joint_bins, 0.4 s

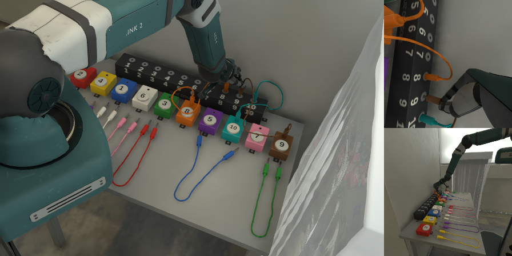R joints -17 86 69 -30 -59, 738 184 840, 62 -35 -70, 50 87 0, 0, tips 15 38 124, 16 54 126, 6 44 69. Torso joints 832. Base. Camera -12 -411 1653, 46 48 -75, 79 -60 9

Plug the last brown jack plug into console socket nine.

128 140 113 131 128 0 128 128 128 128 128 128 128 128 125 128 128 128 128
